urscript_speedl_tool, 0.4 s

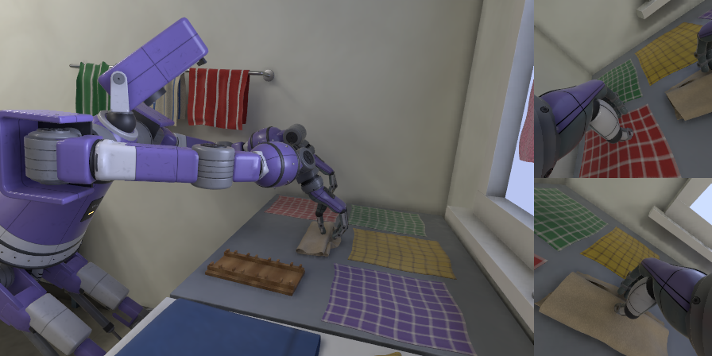R 203 350 942, 0 100 7, 96 2 -28, 18, tips 15 30 124, 21 63 125, 4 63 126, -12 64 121. L 204 294 1156, 0 100 0, -99 0 11, 30, tips 15 -24 124, 21 -69 126, 4 -69 125, -13 -69 122. Base. Camera 1157, 1 21 98, 100 -6 0

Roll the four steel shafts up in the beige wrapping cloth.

speedl(in_tool([-0.001, 0.001, -0.005, 0.00, 0.00, 0.00]), a=5) # right
rq_move(207) # right
set_thumb([0.000, 0.000, 0.000]) # right
set_index([0.000, 0.000, 0.000]) # right
set_middle([0.000, 0.000, 0.000]) # right
set_ring([0.000, 0.000, 0.000]) # right
speedl(in_tool([0.000, 0.000, 0.000, 0.00, 0.00, 0.00]), a=5) # left
rq_move(175) # left
set_thumb([0.000, 0.000, 0.000]) # left
set_index([0.000, 0.000, 0.000]) # left
set_middle([0.000, 0.000, 0.000]) # left
set_ring([0.000, 0.000, 0.000]) # left
set_base([0.000, 0.000, 0.000])
